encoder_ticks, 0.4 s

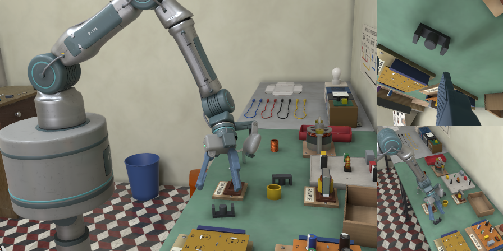R joints 23 51 106 94 -38 -37, 517 -375 86, 0 -67 -74, 100 2 -2, 83. Torso joints 333. Camera 294 -1305 540, 11 95 -28, 99 -14 -6
2313,2630,3249,3120,1617,1625,83,333

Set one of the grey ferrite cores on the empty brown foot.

2279,2729,3132,3212,1526,1655,83,333
